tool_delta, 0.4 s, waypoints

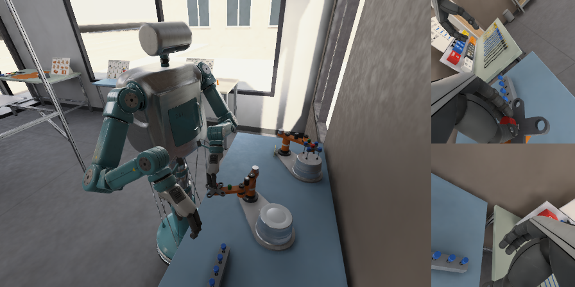R -100 538 408, 0 100 0, 70 0 -72, 59, tips 15 10 124, 21 84 125, 4 84 126. L -25 631 683, 6 100 -5, 13 4 99, 12, tips 15 -31 124, 21 -56 125, 4 -61 125. Base. Camera 852, -1 53 85, 100 3 0

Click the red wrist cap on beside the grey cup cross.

R500500500500500500501t500499500i500500500m500500500 L501501516500499500488t500488497i500504499m501509496 B500500500
